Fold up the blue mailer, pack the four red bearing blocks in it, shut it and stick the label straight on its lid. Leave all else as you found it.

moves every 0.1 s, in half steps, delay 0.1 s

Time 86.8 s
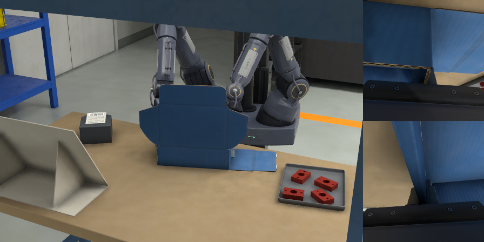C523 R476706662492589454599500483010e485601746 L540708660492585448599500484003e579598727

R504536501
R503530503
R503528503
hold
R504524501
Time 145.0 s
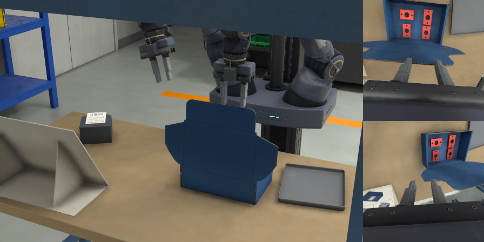C523 R483630647521594474587470461030e502560733 L536635604499600497589500455048e594573659

L528560551482500509500
L523582542482500509500
L514590524484500507500
L508576512488500505500
R503496503 L502568501489500507500
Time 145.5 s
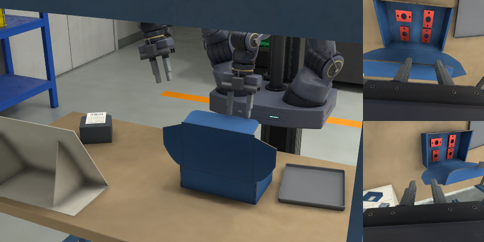C523 R483631646521594474587470461030e502560732 L540652612491598483589500455048e602564667

L496560489489500507500
L512542507495502506500
L543518546506502505500
L549500554512502505500
L529496531
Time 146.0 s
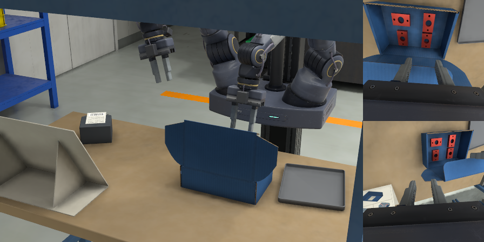C523 R483630647521594474587470461030e502560733 L546660618486598483589504454048e607561668

hold
L500498503
hold
hold
R497520485504504495470 L538500482508502506460
